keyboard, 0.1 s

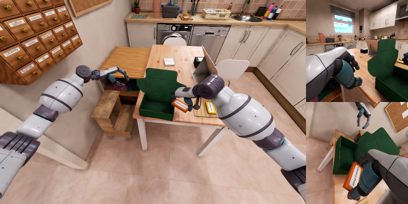R 180 539 471, 14 98 15, -73 0 68, 104, tips 22 -2 153, 30 122 155, 6 122 155. L -204 504 651, 64 77 -1, -45 37 -81, 30, tips 22 -33 153, 30 -83 155, 6 -83 154. Base. Head 4 48. Camera 1424, 0 74 67, 100 0 0

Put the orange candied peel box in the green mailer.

R> a19 f1 w1 q4 x15
